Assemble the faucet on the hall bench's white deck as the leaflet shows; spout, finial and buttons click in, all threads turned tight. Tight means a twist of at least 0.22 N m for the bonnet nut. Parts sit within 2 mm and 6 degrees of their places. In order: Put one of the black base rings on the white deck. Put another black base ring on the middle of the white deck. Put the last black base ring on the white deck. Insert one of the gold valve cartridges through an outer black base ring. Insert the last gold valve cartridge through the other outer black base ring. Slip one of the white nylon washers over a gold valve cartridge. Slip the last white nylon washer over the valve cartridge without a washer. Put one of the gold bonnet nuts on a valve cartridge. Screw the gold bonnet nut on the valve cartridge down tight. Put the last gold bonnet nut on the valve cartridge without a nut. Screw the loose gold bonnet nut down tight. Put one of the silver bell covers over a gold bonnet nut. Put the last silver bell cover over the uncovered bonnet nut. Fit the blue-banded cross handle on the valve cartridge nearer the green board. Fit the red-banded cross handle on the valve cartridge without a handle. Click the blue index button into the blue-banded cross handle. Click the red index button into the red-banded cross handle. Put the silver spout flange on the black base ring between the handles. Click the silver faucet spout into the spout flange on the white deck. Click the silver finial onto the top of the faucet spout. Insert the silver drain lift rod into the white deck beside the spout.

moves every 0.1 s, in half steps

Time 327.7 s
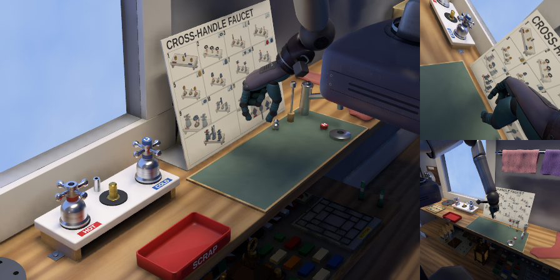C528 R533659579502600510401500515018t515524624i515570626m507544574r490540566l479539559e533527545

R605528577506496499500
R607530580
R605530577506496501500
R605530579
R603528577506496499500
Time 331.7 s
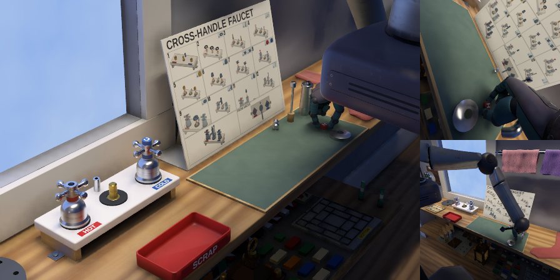C528 R575679612502598517400500510007t515530625i516560626m507544574r490540565l479539559e567559563

R502502498t501512496i502489496
Rm500500497r500500497l501500497
R500498498t501512497i501488497m500500497r500500497l501501498
R500494498i501488496m500500497l501501498
R500478498m500500497r500500497l500500498
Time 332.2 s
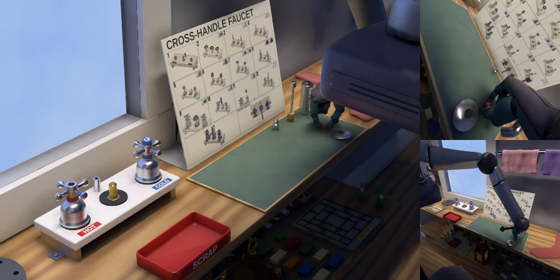C528 R575679611502598517400500510006t515531624i516560626m507544569r490540561l479540555e567559563

R498464498m500500497l500500498
R491448493m500500497r500501497l500500498
R481440481
R458440461m500500497l500501498e446434485
R438446442r499501498
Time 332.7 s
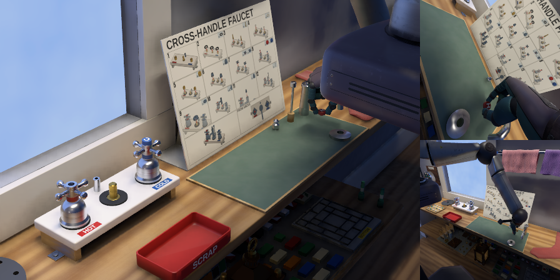C528 R570667607502598518400500510006t515530624i516559625m507544564r491541557l479541552e561548562

R418458426
R411468419m500501499r499501499l500501499
R406476414
R406480412498498500500
R404482412
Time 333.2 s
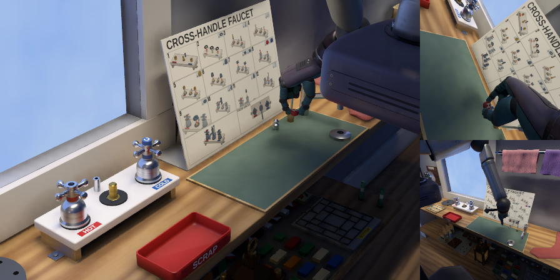C528 R550660589502598517400500509007t515530624i516559625m507545563r490542556l478542551e545534554

R404484412
R404484412500498502500
R406484412e438462444
R406484412
R406484412
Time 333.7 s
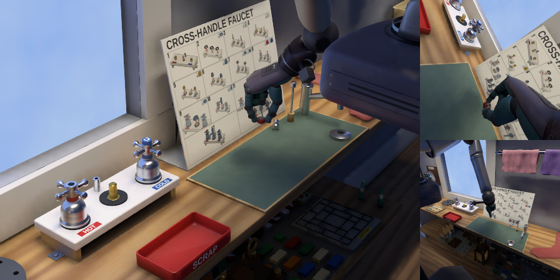C528 R531656572501598517400500508007t515530624i516559625m507545563r490542556l478542551e531525543

R404484412500498500500
R406484412
R406482412
R406482412
R404482412e455470416
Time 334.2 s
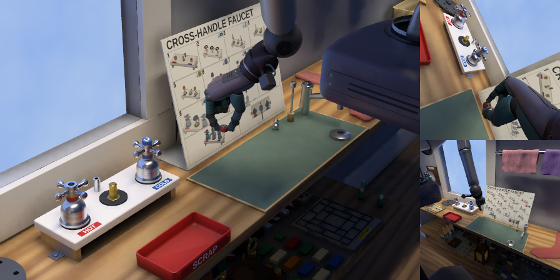C528 R507652551501598517400500507007t515530624i516559625m507545563r490542556l478542551e520517528

R406484412e457474414
R406484412500498500500e461476413
R406484412e469476414
R404482412e473478413
R404482412e477480413
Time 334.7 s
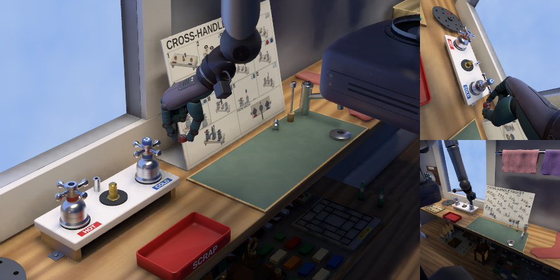C528 R485648532501598517400500507007t515530624i516559625m507545563r490542556l478542551e512512508

R404482414500498502500e481482414
R406484414
R406484412
R406482412
R406482412
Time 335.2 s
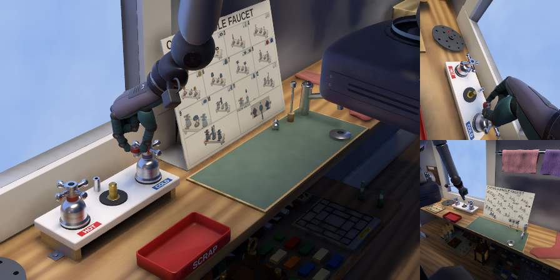C528 R464644513501599517400500506007t515530624i516559625m507545563r490542556l478542551e508509490

R406482414t502513497r500501500
R410484417500498500500
R415490420
R426498430
R438506442
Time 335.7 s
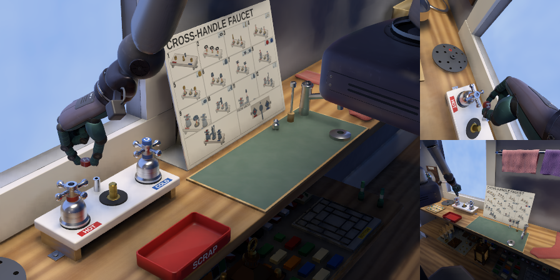C528 R446642497501599517400500505007t516531625i516560626m507545563r490543556l478542551e506511473

R458516461
R475522476
R490522488
R499516496
R500508500
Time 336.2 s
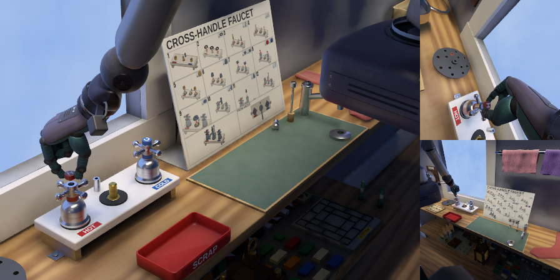C528 R439645491501599517400500505007t516531625i516560626m507545563r490543556l478542551e504516468

hold
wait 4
R504500503
R506500503
hold
hold
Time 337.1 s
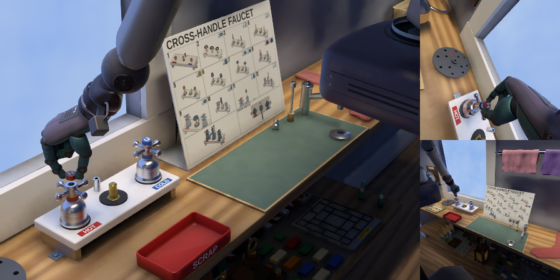C528 R440646492501599517400500505007t516531625i516560626m507545563r490543556l478542551e504516468

Rt501512496i502489497
hold
R502502500
R500504500500500498500
R498506500
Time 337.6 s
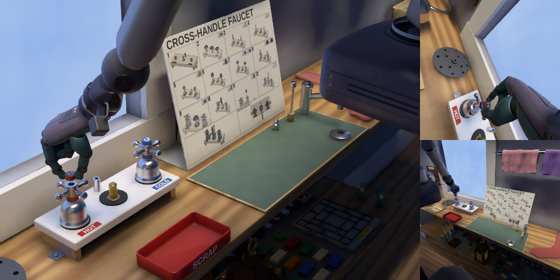C528 R440646492501599517400500505006t516532624i516561626m507545563r490543556l478542551e504517468

R498510500500500498500
R500514500
R502512500
R502510500
hold
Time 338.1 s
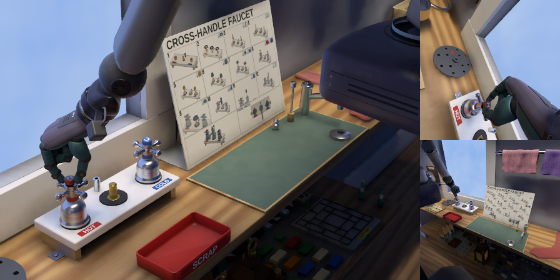C528 R439648491502598517400501505006t516532624i516561626m507545563r490543556l478542551e503519468

hold
hold
hold
R502502500t501516495i502482494
R502506500t501518494i503481493
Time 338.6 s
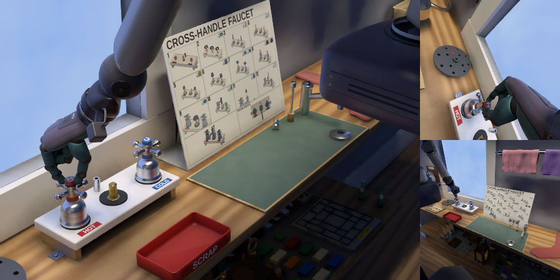C528 R439648491502598517400501505006t516532624i515560626m507545563r490543556l478542551e503519468

R502508500t501519494i503480493
R502510500
R502512500
R504514501
R504516501
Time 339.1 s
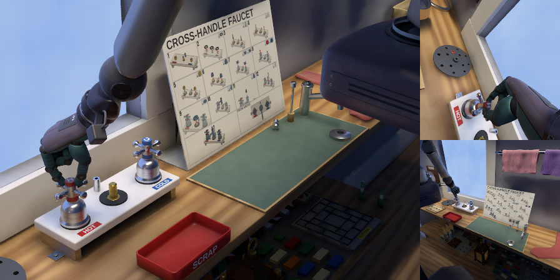C528 R439649491502598517400501505006t515531624i515559626m507545563r490543556l478542551e503520468

R504516501
R504520501
R504522501
R502502500t502519494i504480492
hold
hold
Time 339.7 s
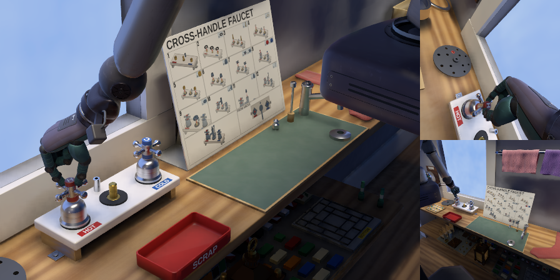C528 R439649491502598517400501505006t515531624i516559626m507545563r490543556l478542551e503520468

hold
hold
hold
R502500500
hold
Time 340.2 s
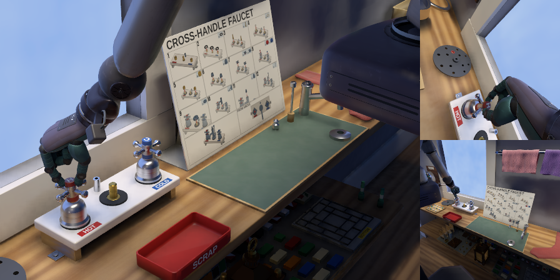C528 R439649491502598517400501505006t515531624i518558626m507545563r490543556l478542551e503520468

hold
R502502500
Rt502512497i500488496
Rt501502500i500498500
Rt500498500i500502500
Rt500497500i500504500
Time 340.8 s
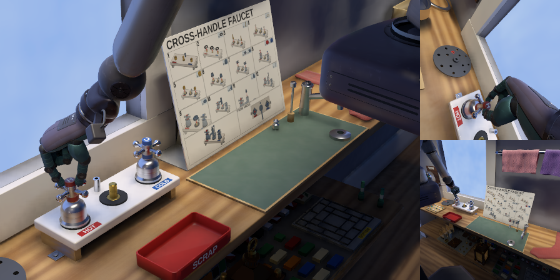C528 R439649491502598517400501505009t515529625i518560626m507545563r490543556l478542551e503520468

Rt500493499i500510499m500500502r500499501l500499501
Ri498509499m500499505r500499504
Rt501497500i498506500m500498507l501498505
Rt501501500i498501500m499499507r500499507l501499504
Rm499500506l501498504
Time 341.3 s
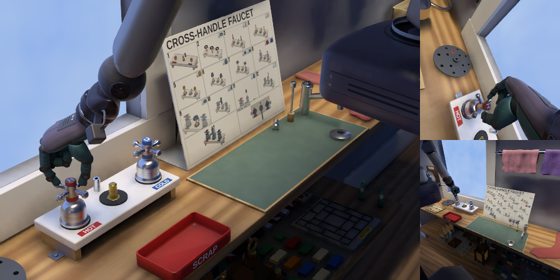C528 R439649491502598517400501505018t515523624i516569626m507543570r490541561l479540555e503520468

R504500501t500502500r500499505l501498503
R504498501i499499500r500500502l500499503
R504494501m500500501r500500502l500500502
R502492500r500500501
R502494500l500501501
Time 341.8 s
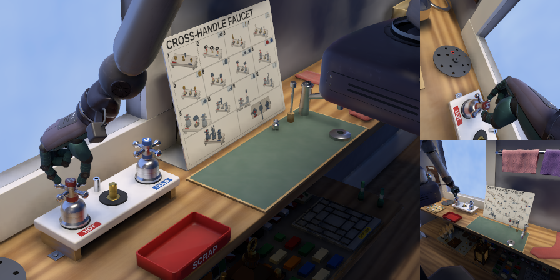C528 R439648491502598517400501505016t515525624i515569626m506543574r490540566l479538559e503519468

R502496500
hold
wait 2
R502500500i500501500
Rt500494501i500508501
Rt499481502i499521501
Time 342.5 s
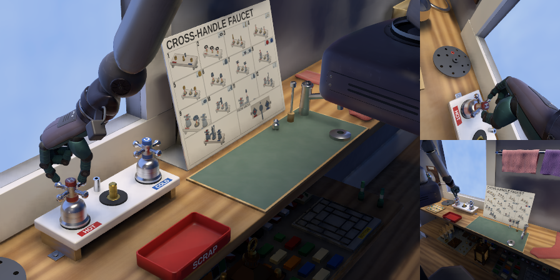C528 R439648491502598517400501505021t515522625i515573626m506543574r490540566l478539559e503518468

Rt500470500i500530499
Rt500470498i500528497
Rt501480497
hold
Rt500497499
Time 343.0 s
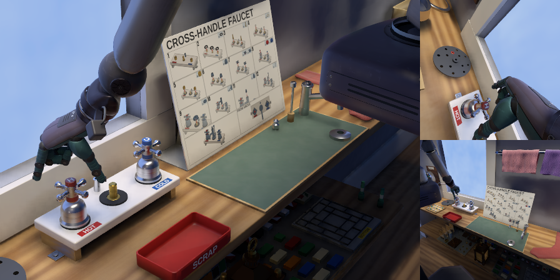C528 R439648491502598517400501505071t515488623i515605624m506543574r490540566l478539559e503518468

hold
R504498501t500513501i500491501
R504488503500504500500t500516500i500489502
R511476508498510500500t500515498i500487500
R524464518498516500500t500510492i500488492
R543462533498520502500t500511485i500488488
